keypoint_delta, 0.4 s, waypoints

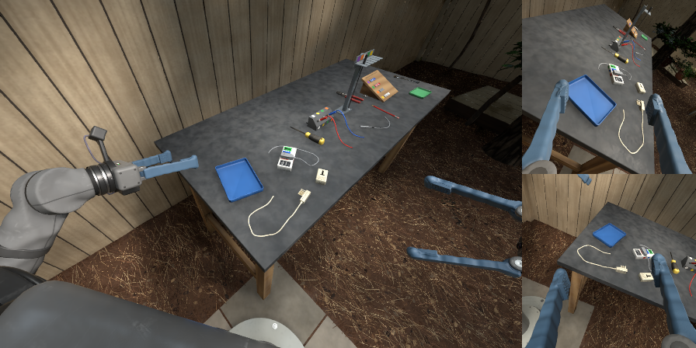R 295 323 190, -71 41 58, 41 -42 81, 122. L -222 380 400, 62 34 70, 78 -34 -53, 116. Camera 626, 0 74 67, 100 0 0

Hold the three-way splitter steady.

R477505559518498516498535475 L561552539476421539475341529
